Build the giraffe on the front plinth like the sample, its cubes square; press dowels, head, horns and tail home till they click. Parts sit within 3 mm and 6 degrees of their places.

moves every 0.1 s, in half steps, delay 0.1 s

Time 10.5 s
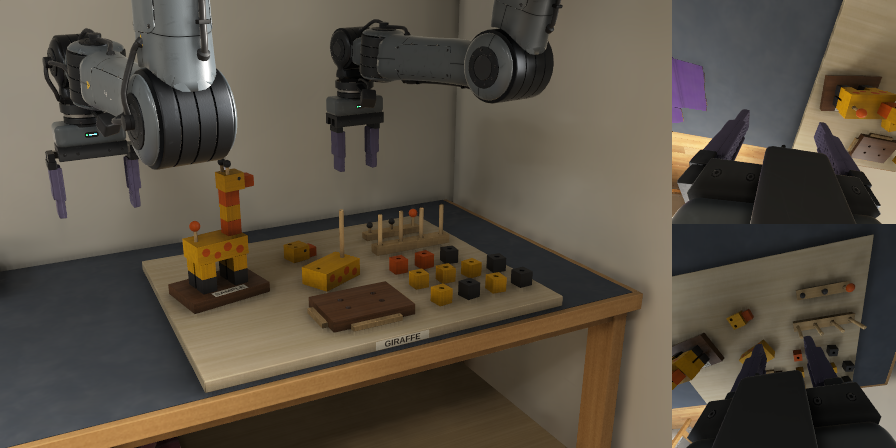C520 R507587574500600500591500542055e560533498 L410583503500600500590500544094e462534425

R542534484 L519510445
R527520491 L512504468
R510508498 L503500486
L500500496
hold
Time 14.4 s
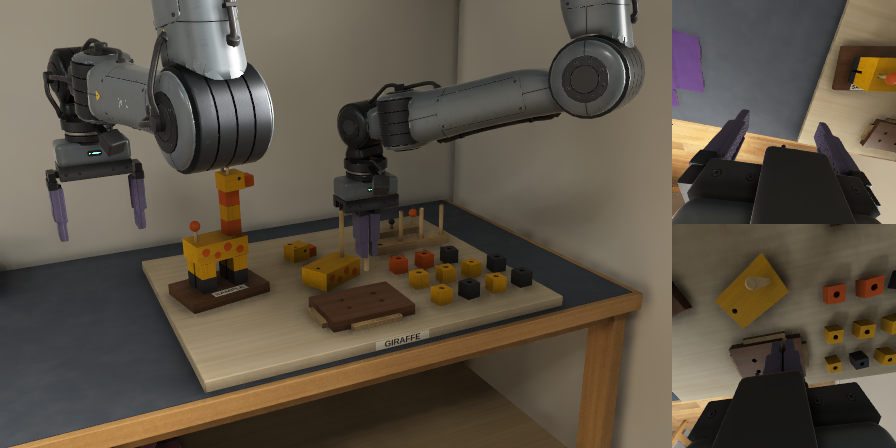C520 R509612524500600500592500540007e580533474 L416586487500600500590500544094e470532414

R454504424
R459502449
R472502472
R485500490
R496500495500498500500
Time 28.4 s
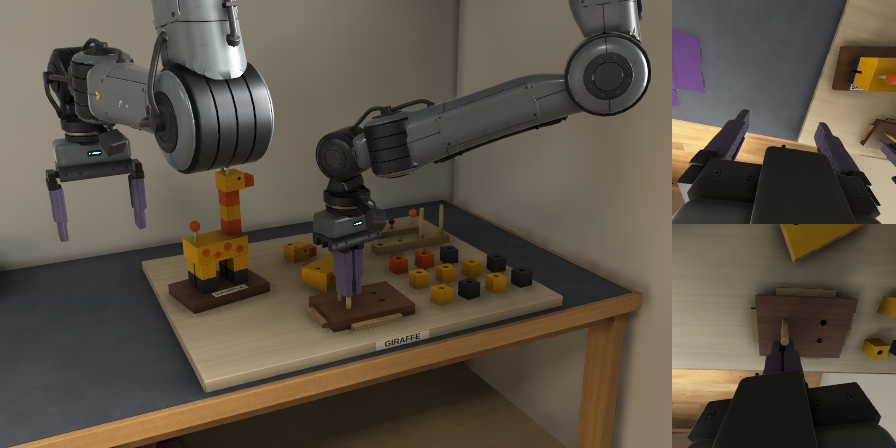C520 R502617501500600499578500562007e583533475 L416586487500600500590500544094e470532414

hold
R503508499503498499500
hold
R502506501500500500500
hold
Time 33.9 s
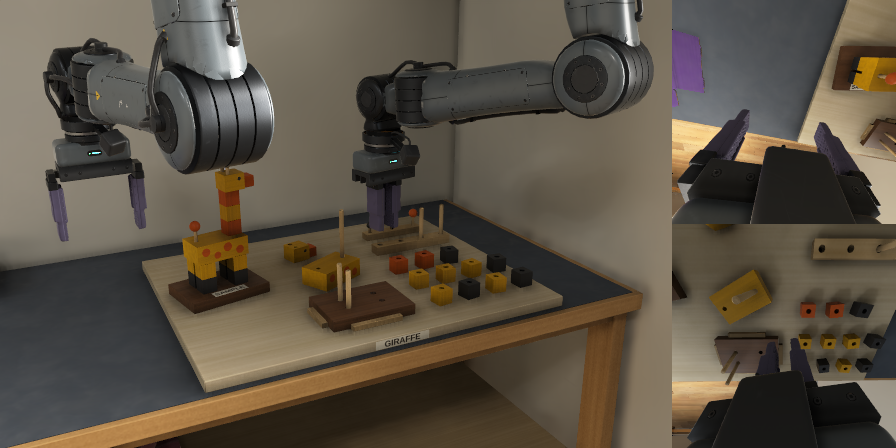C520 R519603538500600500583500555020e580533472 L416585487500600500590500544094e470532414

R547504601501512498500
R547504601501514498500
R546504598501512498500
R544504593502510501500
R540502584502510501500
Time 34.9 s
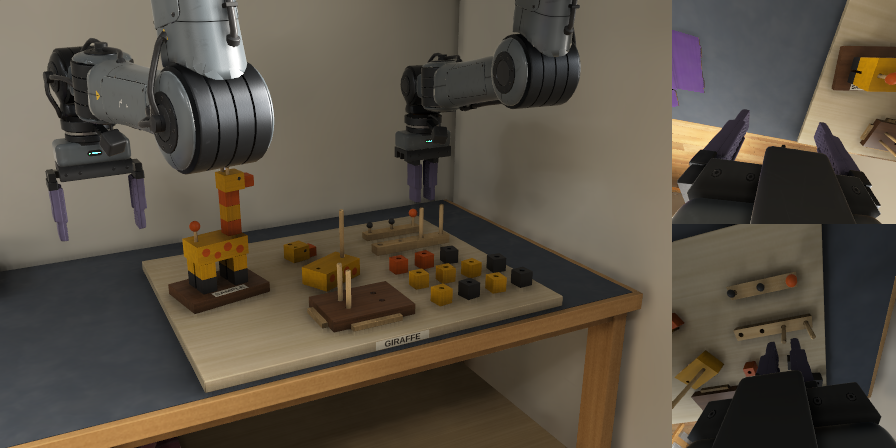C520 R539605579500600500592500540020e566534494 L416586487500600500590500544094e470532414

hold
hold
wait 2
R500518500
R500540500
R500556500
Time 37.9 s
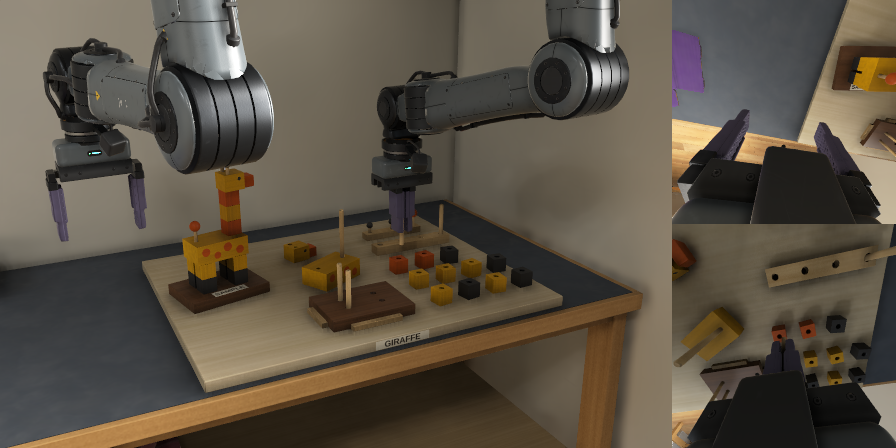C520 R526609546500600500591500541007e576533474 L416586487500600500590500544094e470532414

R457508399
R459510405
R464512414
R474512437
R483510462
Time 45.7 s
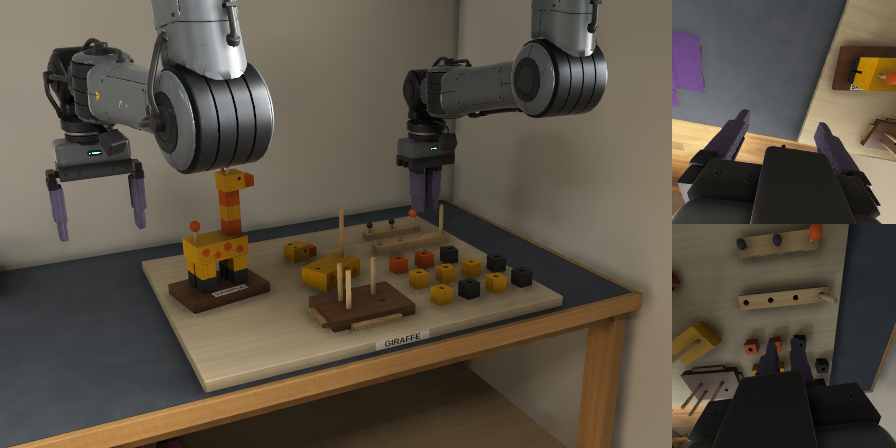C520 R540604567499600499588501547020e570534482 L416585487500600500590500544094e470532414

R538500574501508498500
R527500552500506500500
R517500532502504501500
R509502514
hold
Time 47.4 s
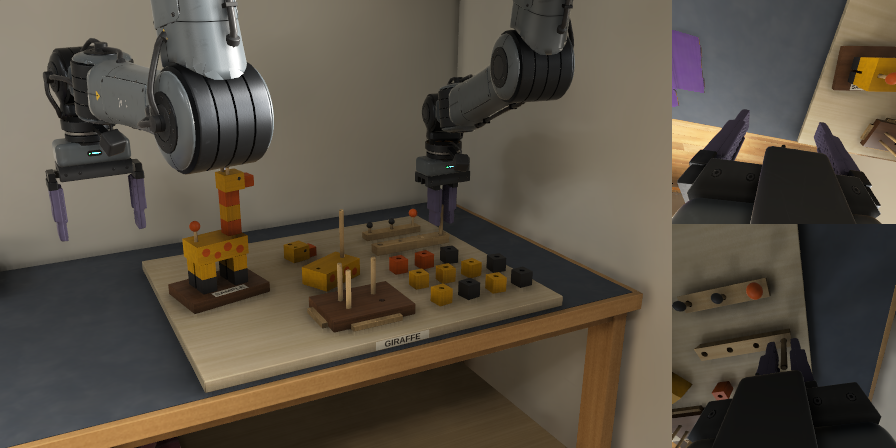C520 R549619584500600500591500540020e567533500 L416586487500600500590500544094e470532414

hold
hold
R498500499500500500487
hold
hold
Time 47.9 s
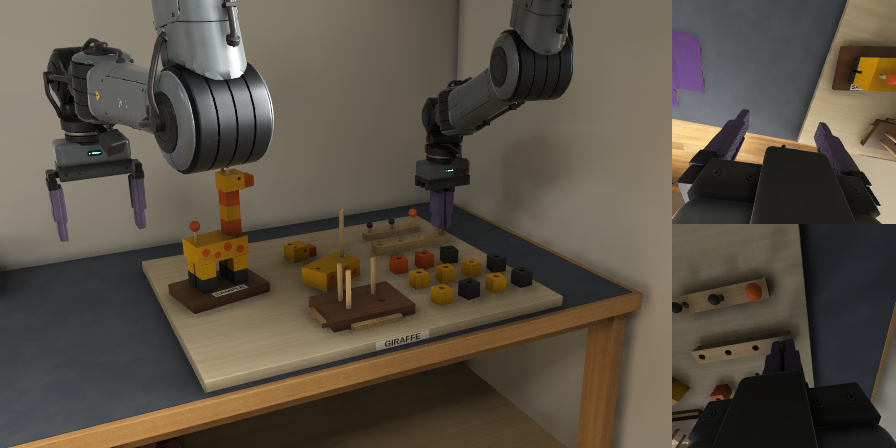C520 R549620584500600500591500540007e567533501 L416586487500600500590500544094e470532414

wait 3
R500482500
R502466496
R508468475
R514476447
R514478417
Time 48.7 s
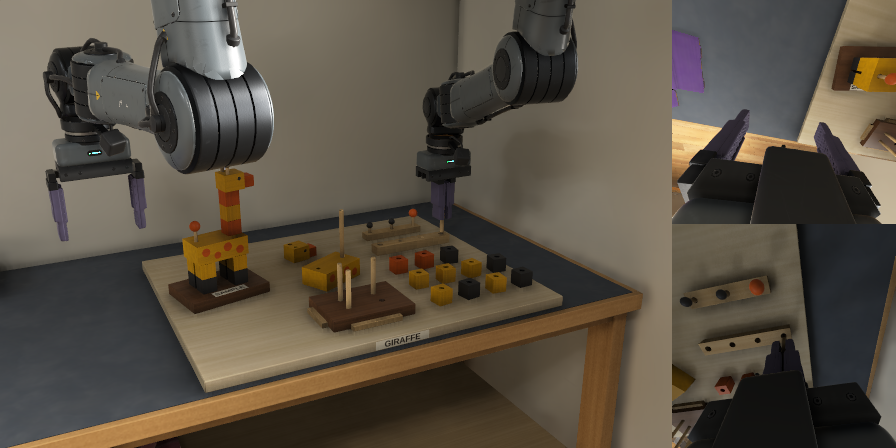C520 R550614582500600500591500541007e567533496 L416585487500600500590500544094e470532414

R510478402
R501480393
R493480391
R483484392
R476488393
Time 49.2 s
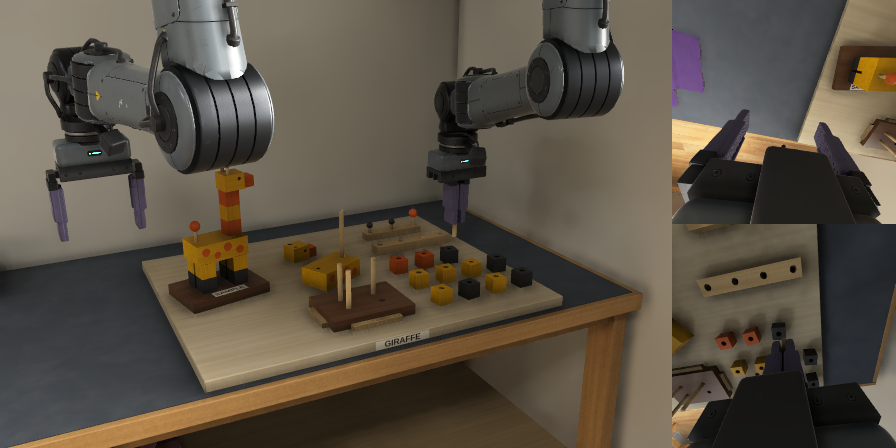C520 R551608556500600500591500540007e573533470 L416586487500600500590500544094e470532414

R466492395
R457494399
R448500405
R440504411
R429510419
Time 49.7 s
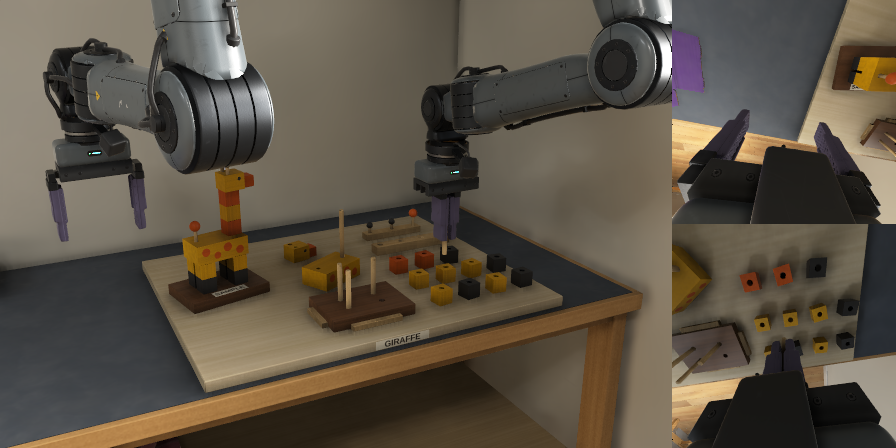C520 R541606527500600500591500540007e588526453 L416586487500600500590500544094e470532414

R420514427
R416518441
R419520456
R438518472
R460512486
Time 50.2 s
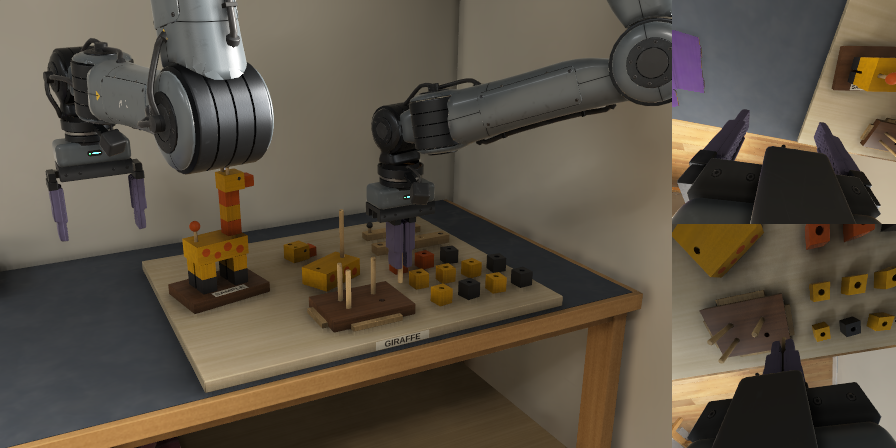C520 R521611509500600500592500540007e593528464 L416586487500600500590500544094e470532414

R482506495
hold
hold
hold
hold
hold
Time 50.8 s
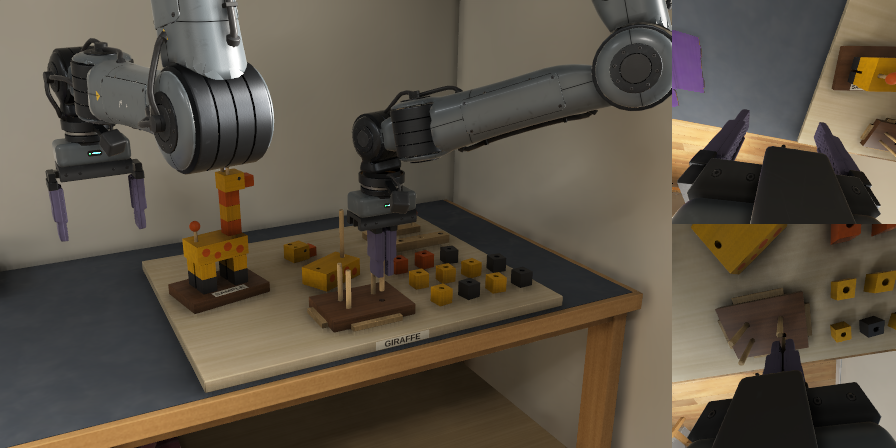C520 R515612508500600500591500540007e589530466 L416586487500600500590500544094e470532414

hold
R501512498500510500500
R501524498500518500500
R499524497500500500500
R500516500500476500500
R501508503500464500500
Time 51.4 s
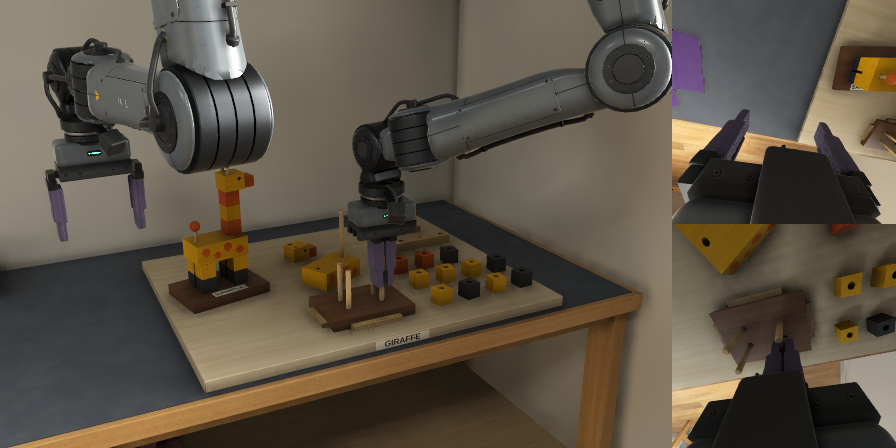C520 R515616507500600500592500539007e587530464 L416586487500600500590500544094e470532414

R502506501500462500500
R502508501500464500500
R502510501500466500500
R502510501501478498500
hold
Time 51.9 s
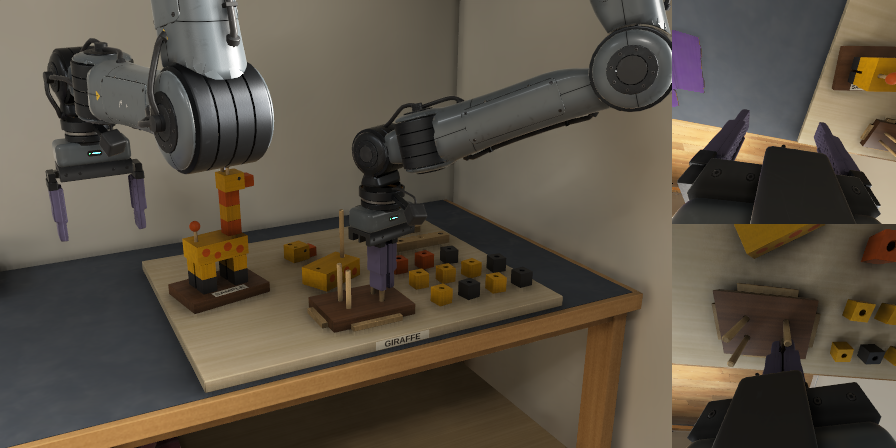C520 R515618507500600499575501566007e589530467 L416586487500600500590500544094e470532414

hold
R500502500
R499500502502500501513
hold
hold
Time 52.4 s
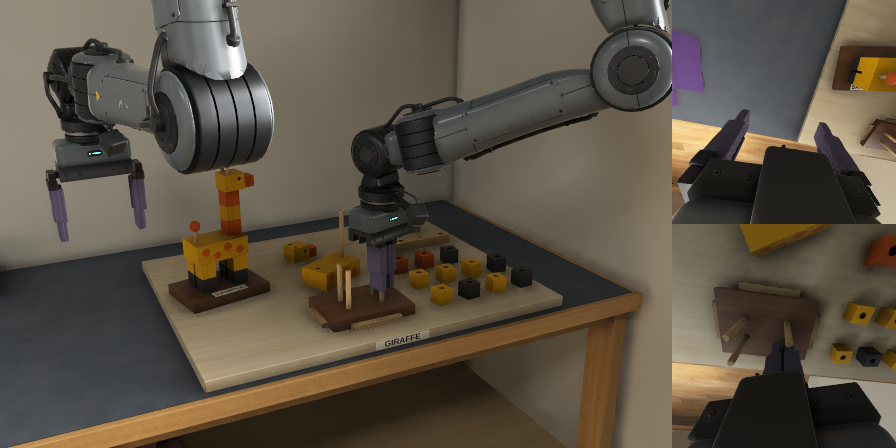C520 R515618507500600500574500568007e590530468 L416586487500600500590500544094e470532414

hold
hold
hold
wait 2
R500498500
R500484500
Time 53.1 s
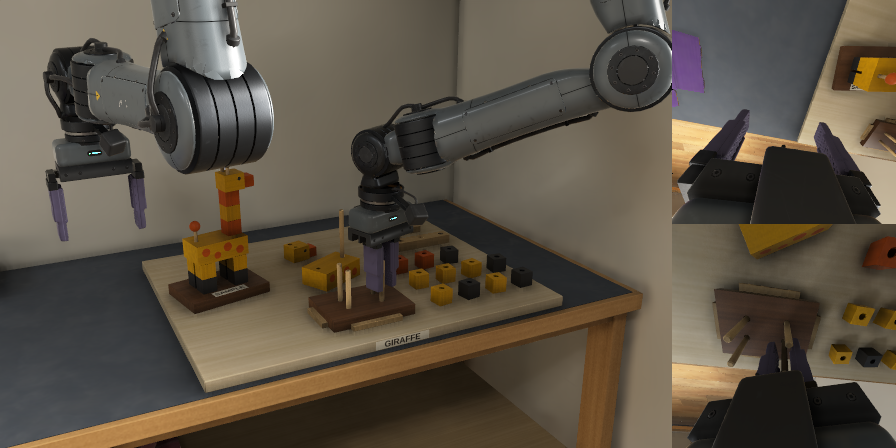C520 R515618507500600500574500567020e590530468 L416586487500600500590500544094e470532414

R500468500
R500454500
R501448498
R501458498
R502474501
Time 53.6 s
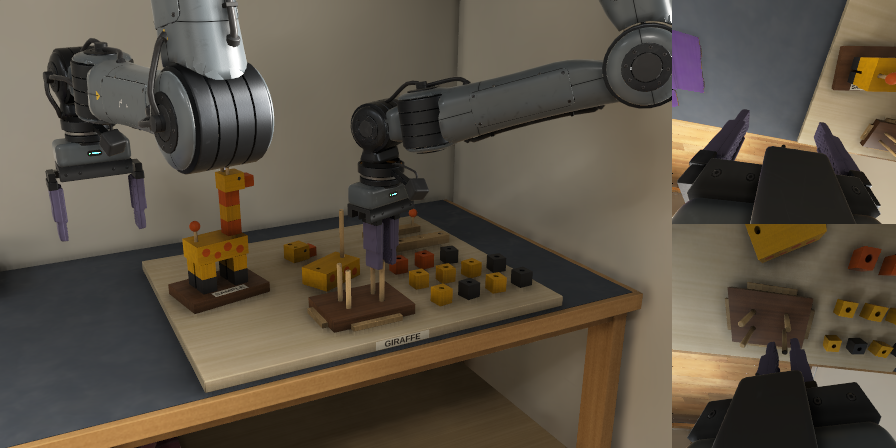C520 R515607507500600500574500567020e594530470 L416586487500600500590500544094e470532414

R500488500
hold
hold
R500500500500500500480
hold
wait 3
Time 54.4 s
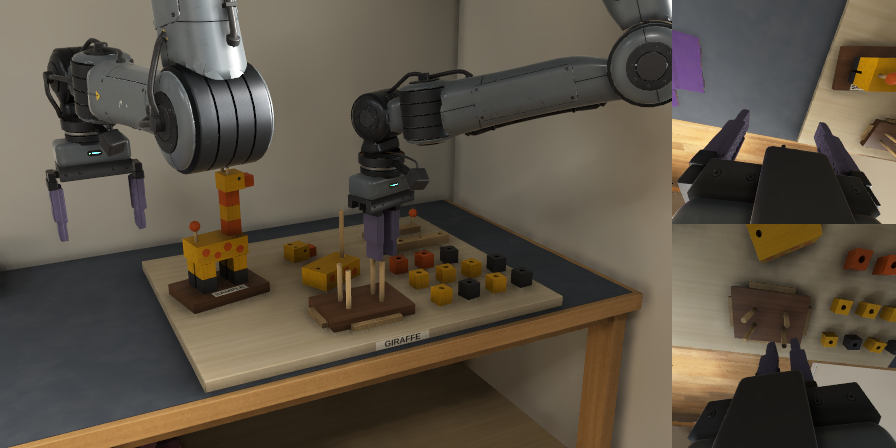C520 R515605507500600500574500567020e595529471 L416586487500600500590500544094e470532414

hold
R500502500
R500506500
R500510500
R500512500
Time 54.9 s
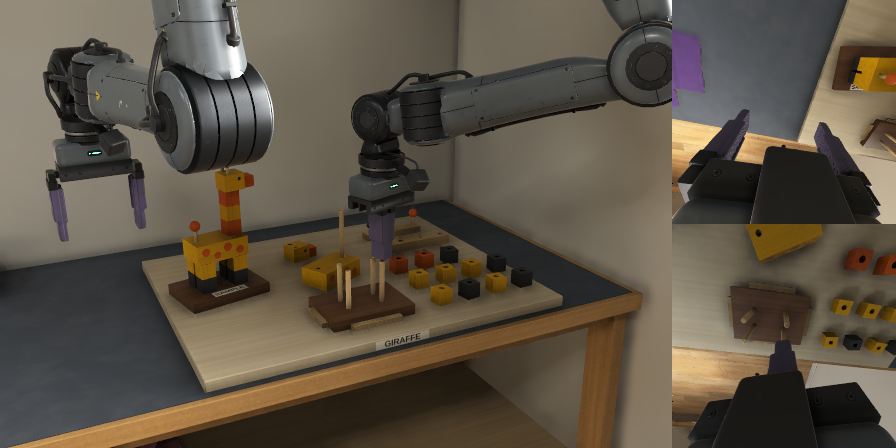C520 R515605507500600500574500567000e595529470 L416586487500600500590500544094e470532414

R500512500
R504518497
R507526495
R510530494
R510532494
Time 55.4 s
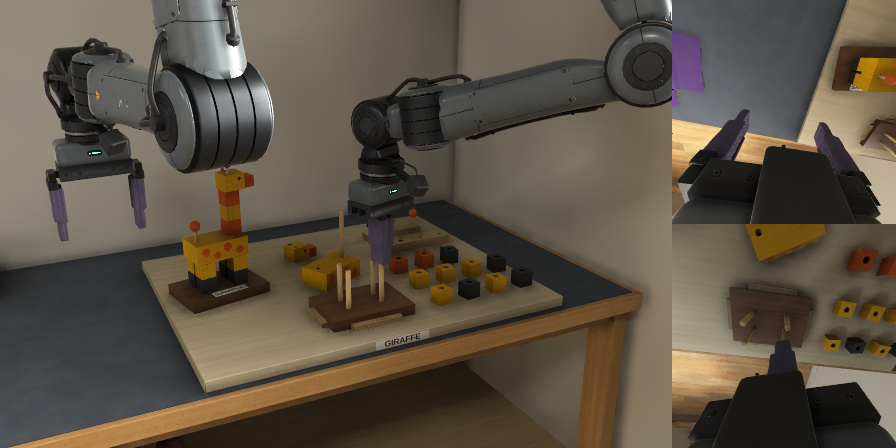C520 R515608507499600500574500567000e594529469 L416586487500600500590500544094e470532414

R510530494
hold
R506518497
R504506497
R502502501
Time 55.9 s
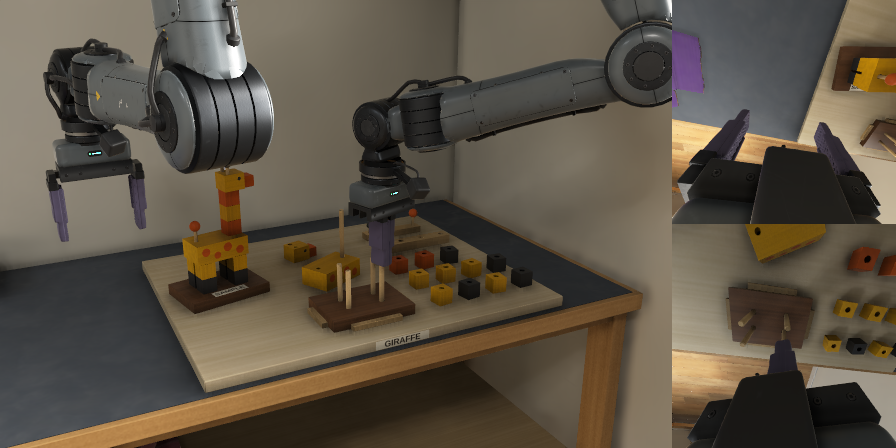C520 R515608507499600500574500567000e594529469 L416586487500600500590500544094e470532414

hold
hold
hold
R504488502500502500540
R510476503500502500540
R531478509500504500540
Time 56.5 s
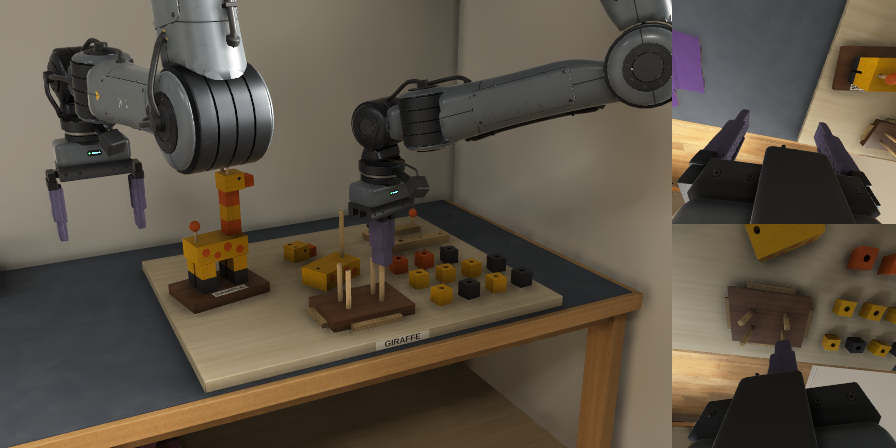C520 R515607507500600500574500567000e594529470 L416585487500600500590500544094e470532414

R552490518500508500539
R571504523500512500500
R583516527500514500500
R589524528500514500500
R589530528501514498500
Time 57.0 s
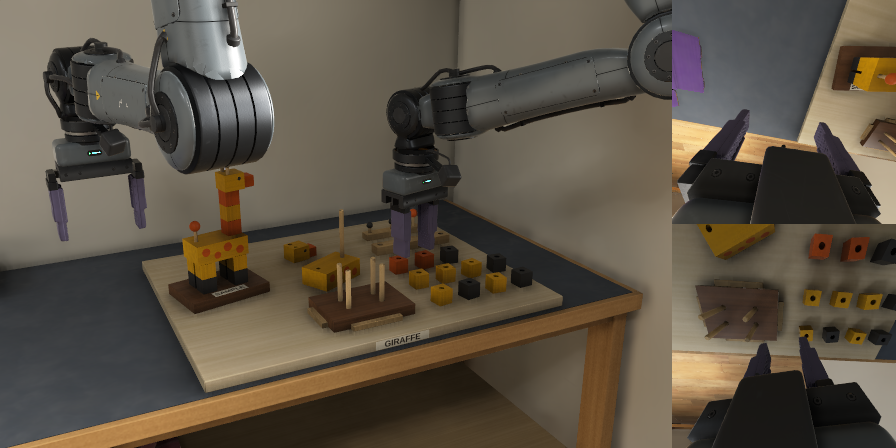C520 R531605513499600500580501561042e598525458 L416585487500600500590500544094e470532414

R581530526501514498500
R569528524500512500500
R548522516500506500500
R529514508501504498500
R515506506
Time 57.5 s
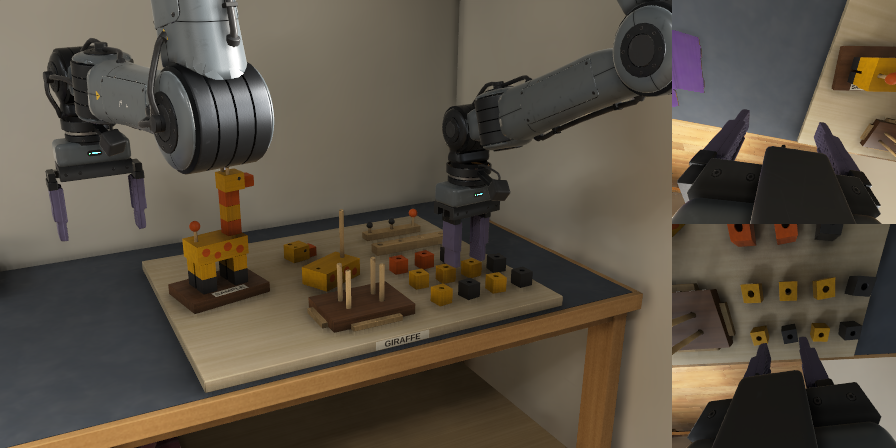C520 R550613519499600500586501552042e589522445 L416585487500600500590500544094e470532414

hold
hold
hold
hold
R498516499500498500500
R498532499
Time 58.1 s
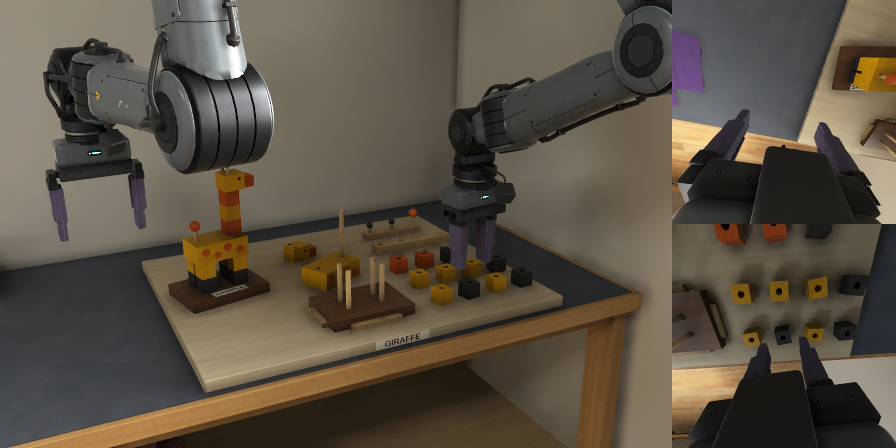C520 R552614519500600500586500551042e590522445 L416586487500600500590500544094e470532414

R497546501500498500500
R500552500500498500488
R500542500
R500528500
hold
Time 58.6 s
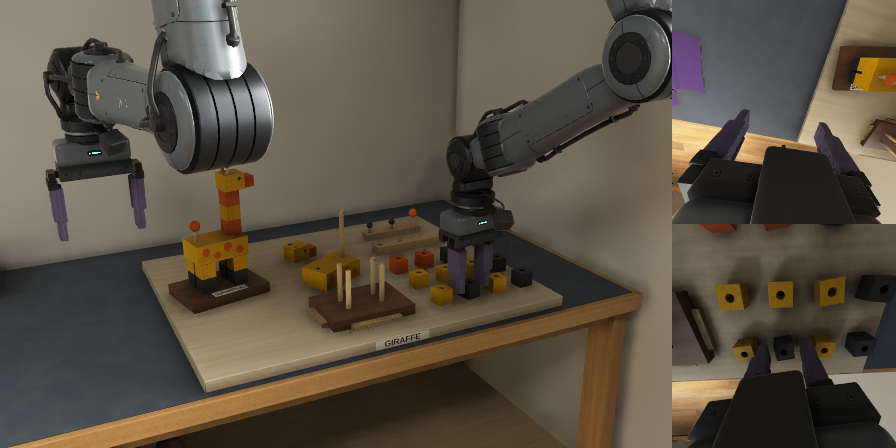C520 R552625519500600500585500552040e588525449 L416585487500600500590500544094e470532414

R500504500
R501500498500500500485
hold
hold
hold
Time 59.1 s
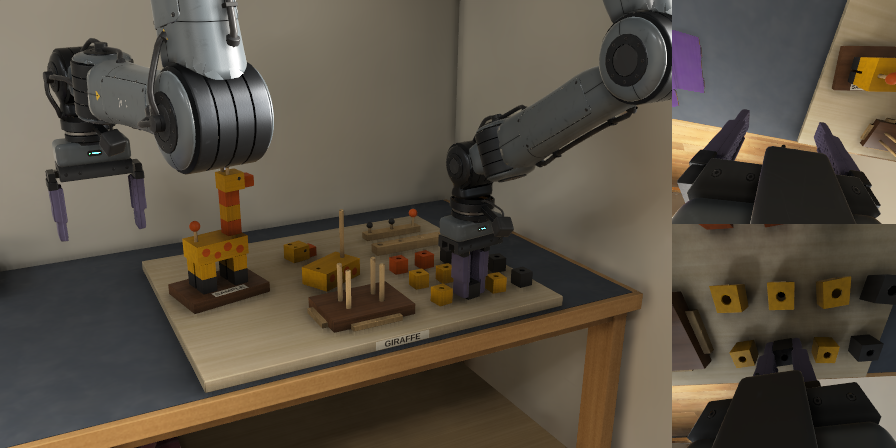C520 R552627519500600500585500552024e588525450 L416586487500600500590500544094e470532414

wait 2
R500482500
R498462499
R491454500
R477452497500502500500
R454450494500504500500
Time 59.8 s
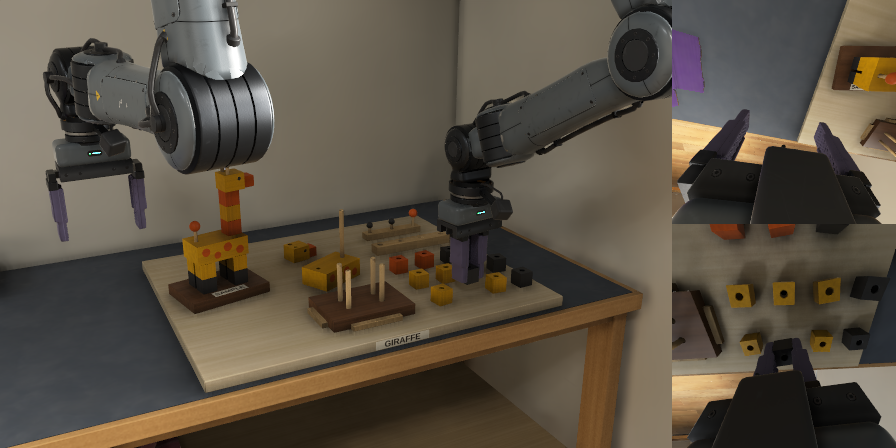C520 R551619519500600500585500552024e589524448 L416586487500600500590500544094e470532414

R430448491500504500500
R417450491500506500500
R412456488500508500500
R406462485499508502500
R404468484497506501500
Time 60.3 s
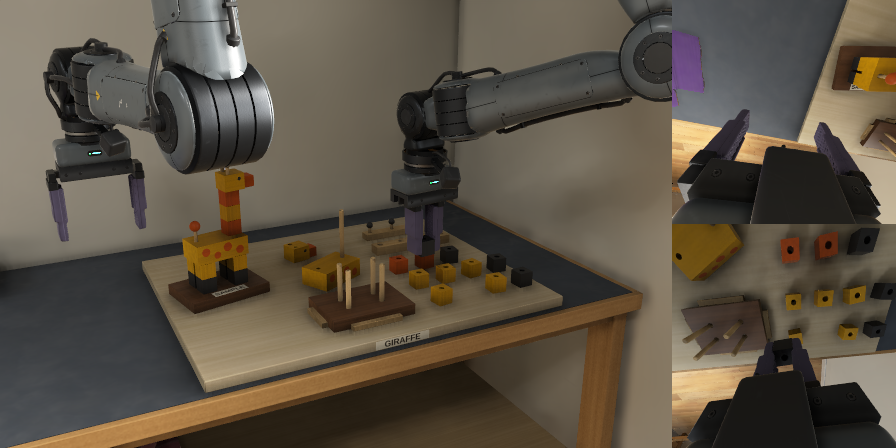C520 R530605516500600501588499547024e595526457 L416586487500600500590500544094e470532414

R402476485498506499500
R404482486500506500500
R408492486499506502500
R418500485499506502500
R442504490
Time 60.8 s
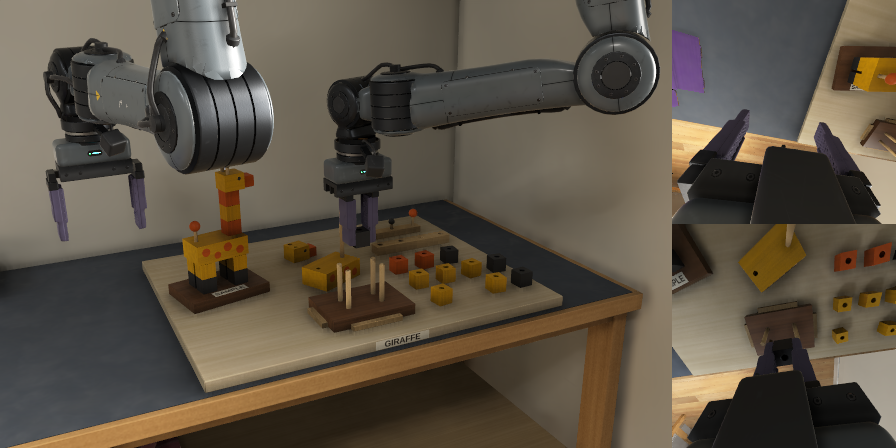C520 R505601512500600500591500542024e587532476 L416586487500600500590500544094e470532414

R466504496
R485504499
hold
R500500500
hold
hold
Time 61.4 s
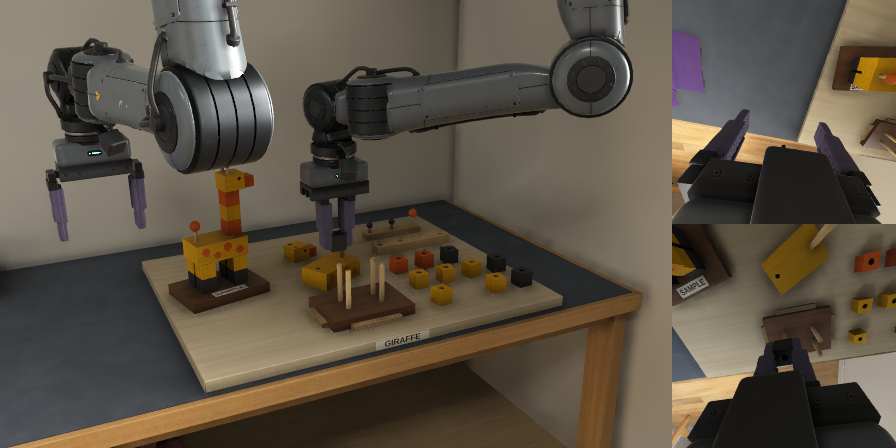C520 R498601511500600500591500541024e580534479 L416586487500600500590500544094e470532414

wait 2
R503506490
R507512481
R507518481
R505524491
R499522497
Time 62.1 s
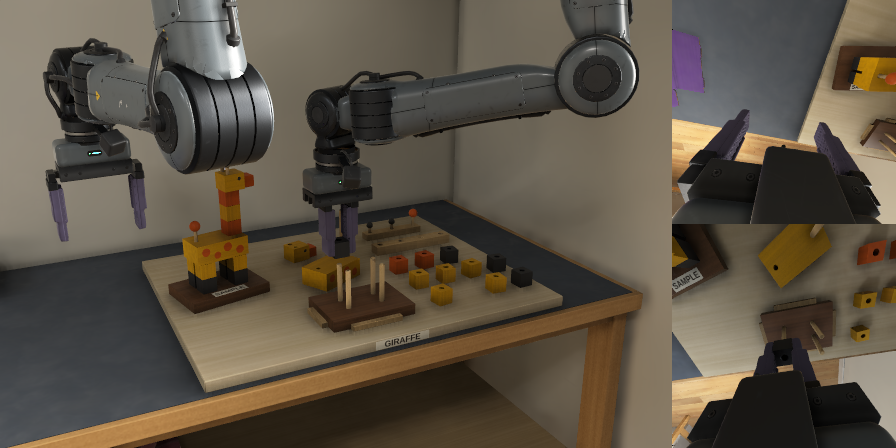C520 R499604508500600500591500541024e581533477 L416586487500600500590500544094e470532414

R500520500
R500534500
R500552500
R500560500
R502558501
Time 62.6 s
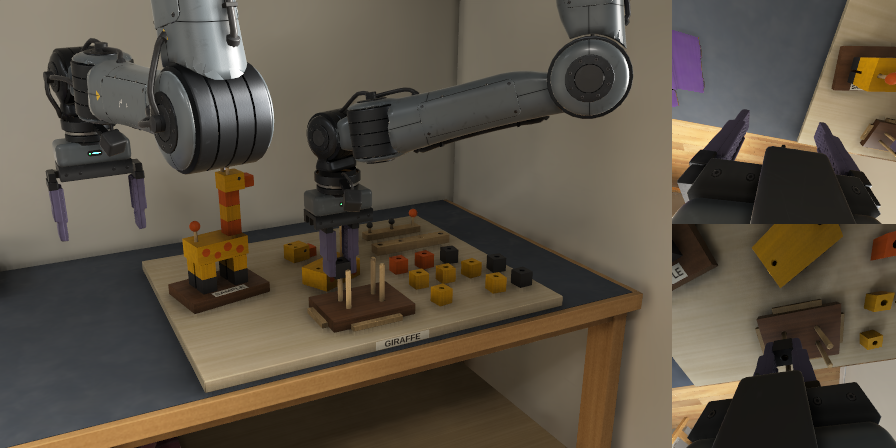C520 R499613508500600500591500541024e577533474 L416586487500600500590500544094e470532414

R502540501
R500520500
hold
hold
hold
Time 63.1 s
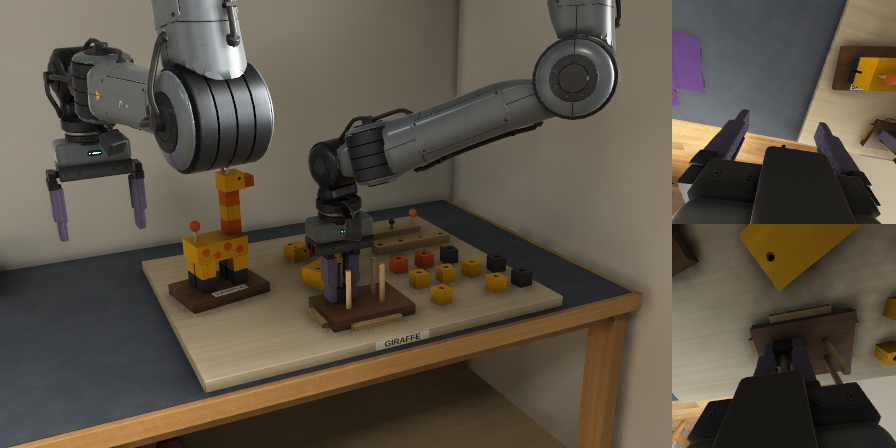C520 R499622508500600500591500541024e574533472 L416586487500600500590500544094e470532414

R500500500500500500510
hold
hold
hold
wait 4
R500482500
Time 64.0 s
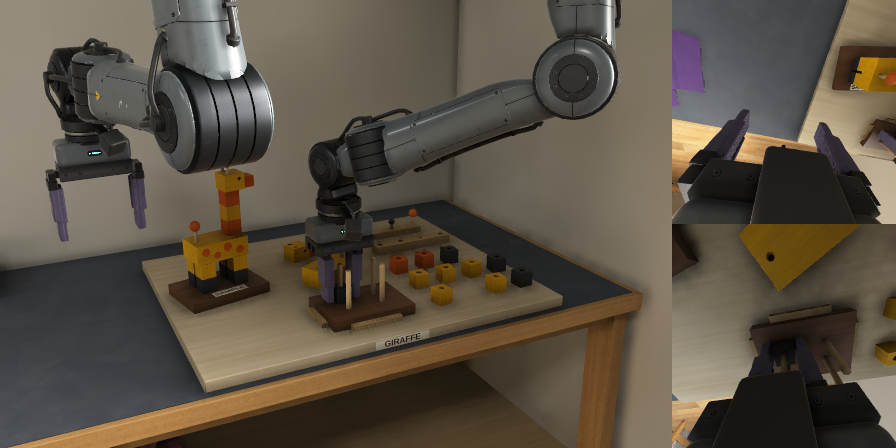C520 R499622508500600500591500541034e574533472 L416586487500600500590500544094e470532414

R500460500500500500508
R502434501
R503418504
R513422514
R528436528500502500500
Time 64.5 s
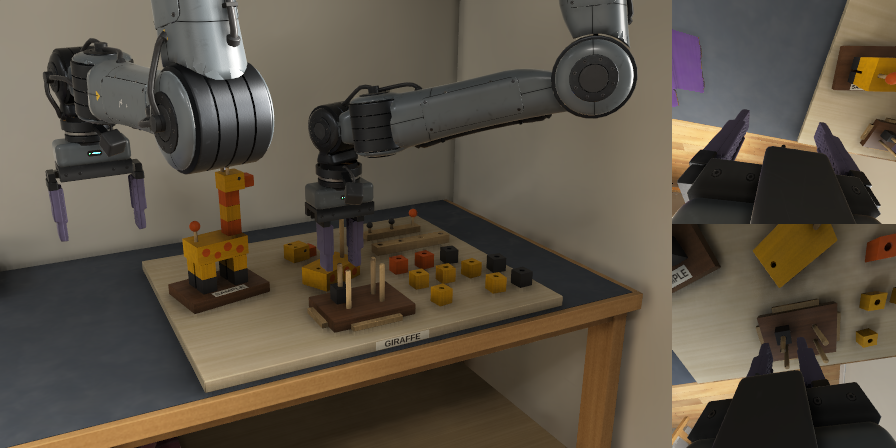C520 R499609508500600500591500541037e579533475 L416586487500600500590500544094e470532414

R548460547
R563482562498504499500
R571502568
R570516570501504498500
R572524571
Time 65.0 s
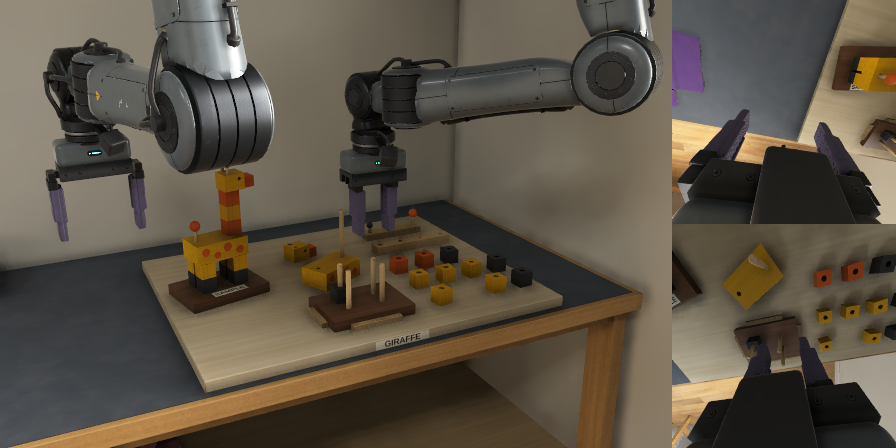C520 R515600524500600499592501539042e586532472 L416586487500600500590500544094e470532414

R572528571500504500500
R571530568502504501500
R570532565501504498500
R571532568501504498500
R568528569
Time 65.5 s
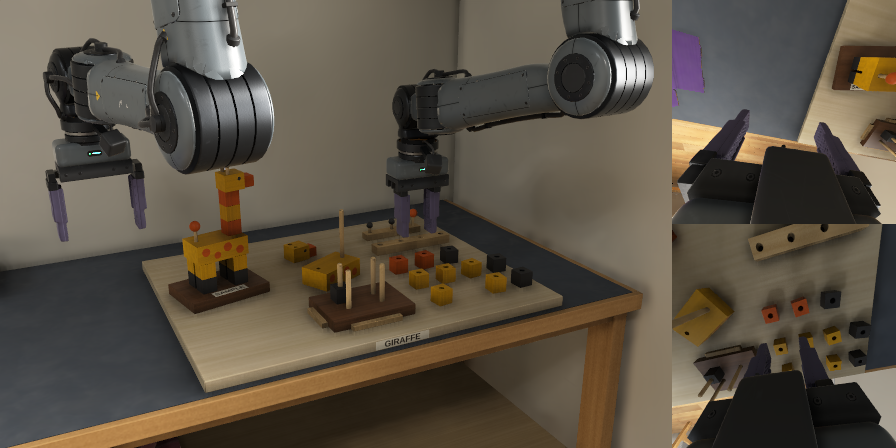C520 R534608542500600499594500535042e578532466 L416586487500600500590500544094e470532414

R564524564502502501500
R558520557
R542512542501502498500
R526504524
R512500511500502500500
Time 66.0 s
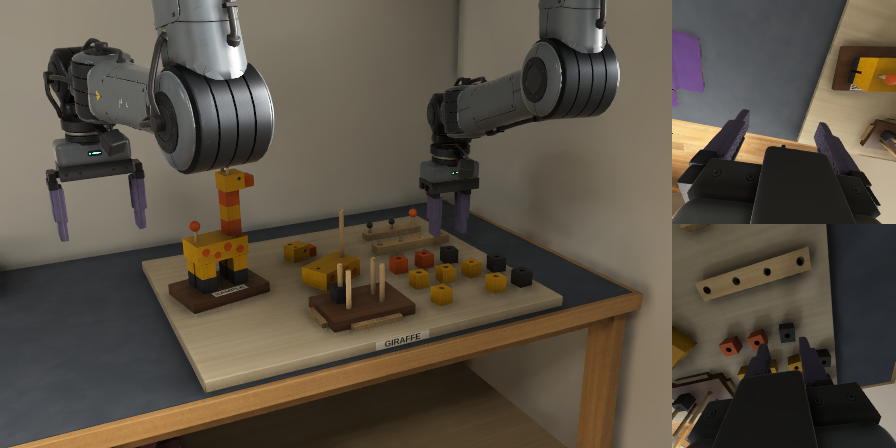C520 R549614557500600500594500533042e571533472 L416586487500600500590500544094e470532414

hold
hold
hold
hold
R498516499500502500500
R498532499500506500500
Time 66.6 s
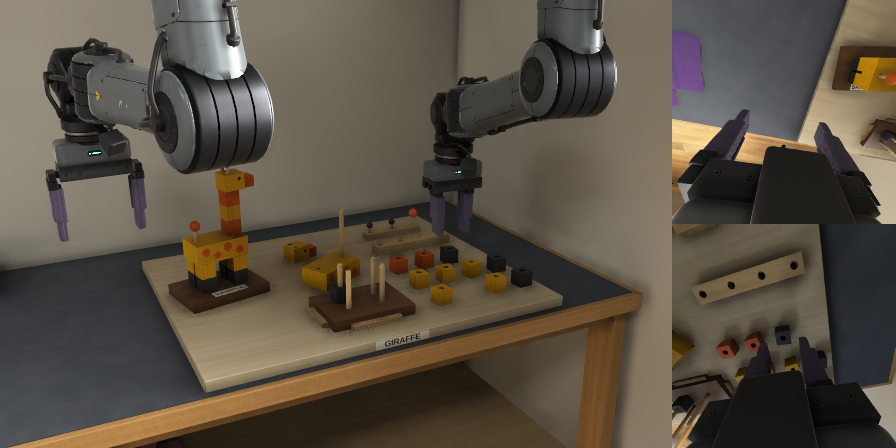C520 R550614558500600500594500533042e571534473 L416586487500600500590500544094e470532414

R498546499500506500500
R497552501500504500488
R498542499
R500526500
R500512500
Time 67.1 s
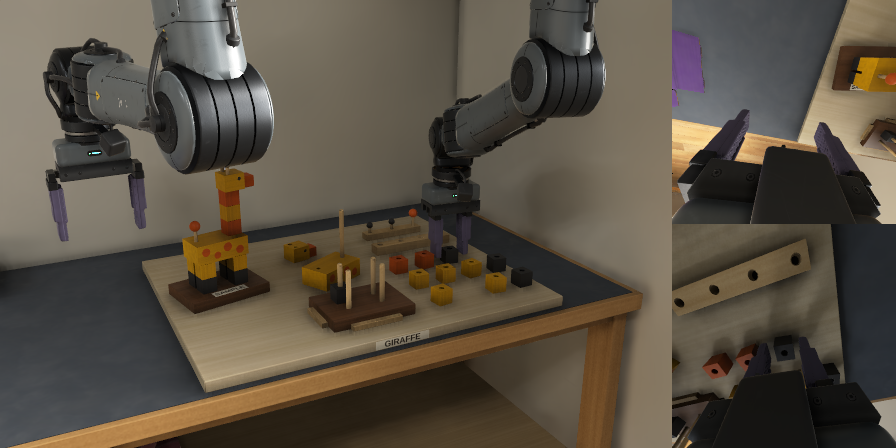C520 R549625558500600499596500529042e568534477 L416586487500600500590500544094e470532414

R500504500
hold
R500500500500500500485
hold
hold
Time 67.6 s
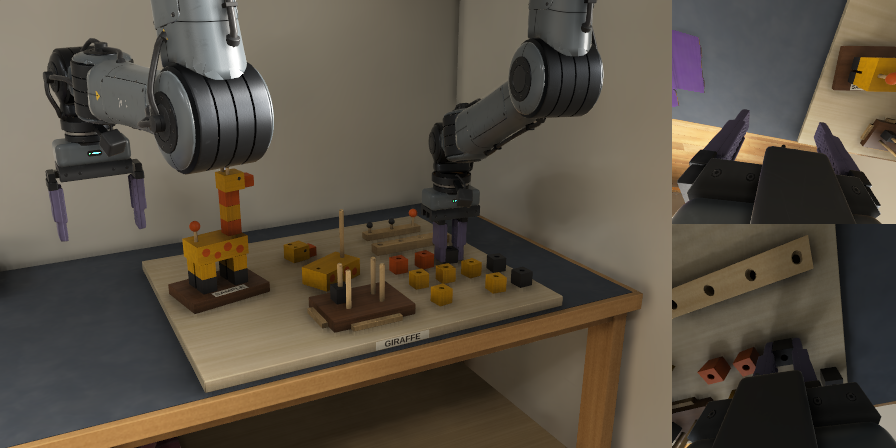C520 R549627558500600500596500529024e568534478 L416586487500600500590500544094e470532414

hold
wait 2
R500480500
R498460499
R492454489
R480454478
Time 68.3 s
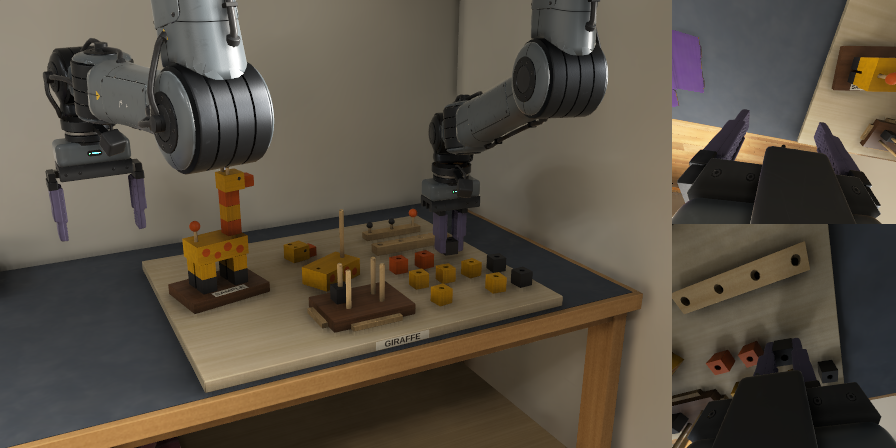C520 R549621557500600500596500529024e569534476 L416586487500600500590500544094e470532414

R463454458500498500500
R449454442500496500500
R439458430500494500500
R434462428500494500500
R430466426500494500500
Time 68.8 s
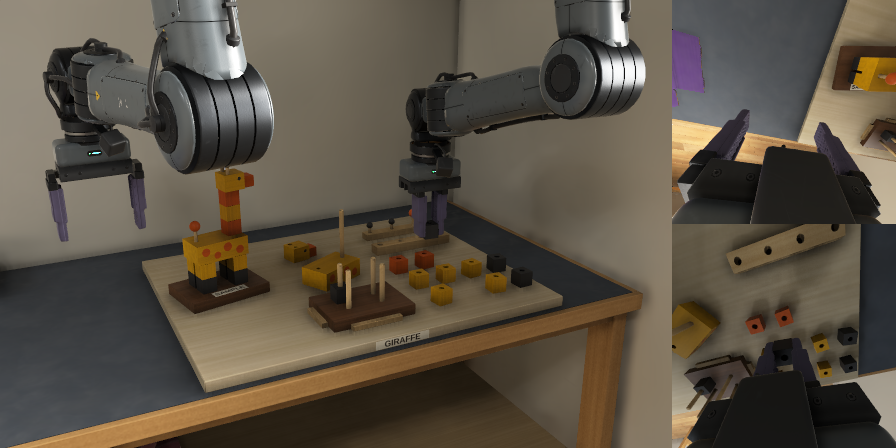C520 R536609543500600500595500532024e576532466 L416586487500600500590500544094e470532414

R430470426500494500500
R429474425497494501500
R429480423497494501500
R428484422500494500500
R429490423500494500500
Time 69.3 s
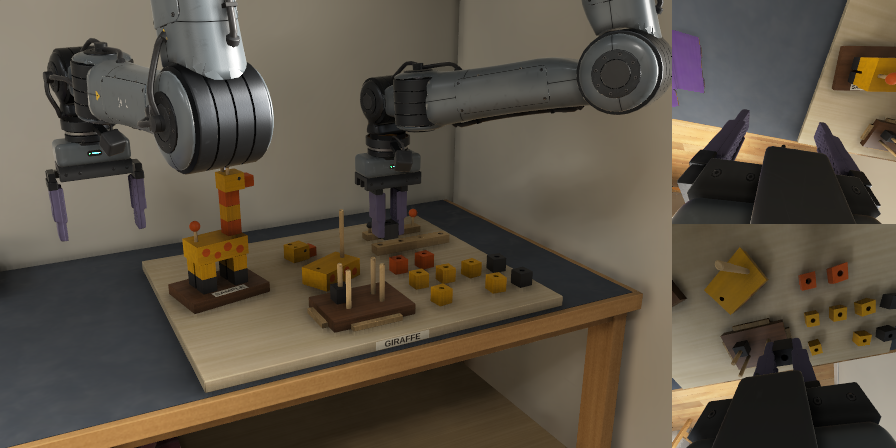C520 R517602522500600500593500537024e587531469 L416586487500600500590500544094e470532414

R432498427499494502500
R440504433
R456504450
R472504472500498500500
R487504486
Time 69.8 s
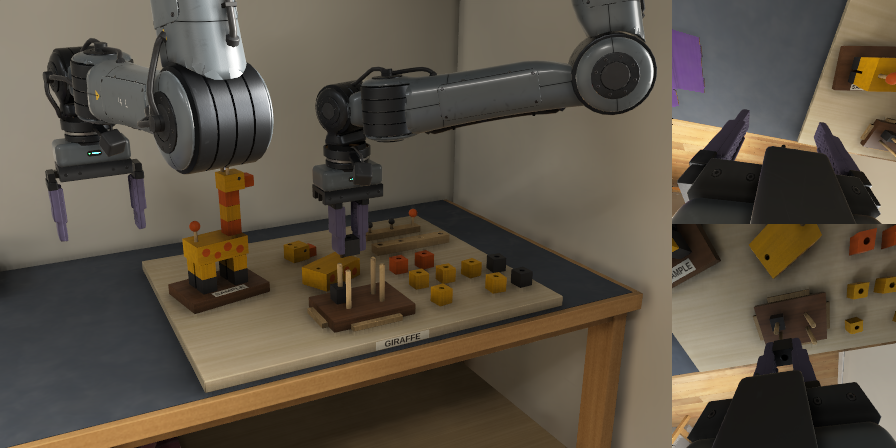C520 R502601505500600500591500540024e586532478 L416586487500600500590500544094e470532414

hold
hold
hold
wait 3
R505504491
R508510484
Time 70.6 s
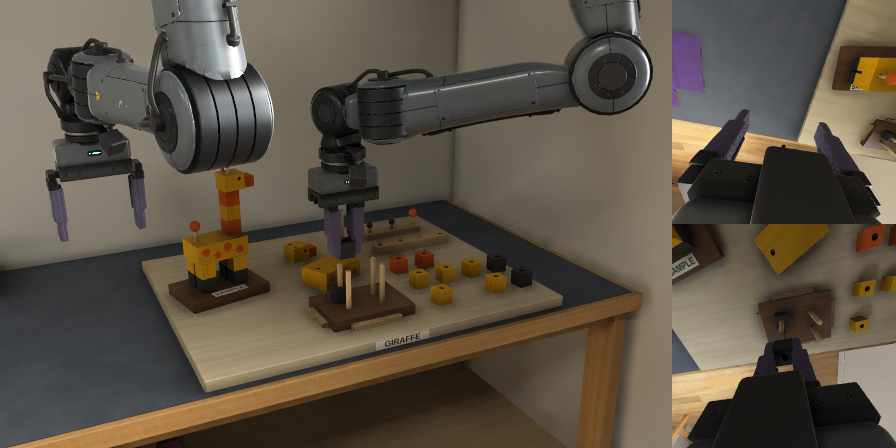C520 R501602504500600500591500541024e585533478 L416586487500600500590500544094e470532414

R507518486
R504524493
R500522496
R501520498
R499534502
